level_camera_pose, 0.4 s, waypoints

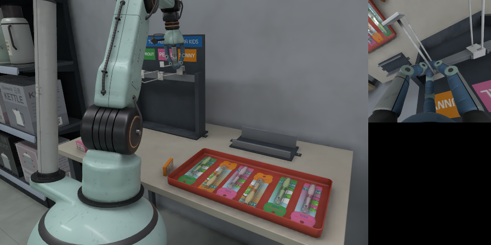R -41 148 1128, 5 100 6, -2 -6 100, 0, tips 0 -5 147, 5 4 148, -6 4 147. Base. Camera 493, -1 34 94, 100 3 0
R490537532505600506498494600000t500500500i500500500m500500500 B500500500

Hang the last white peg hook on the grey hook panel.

R492540535501600499504501600000t500509495i487491492m511493493
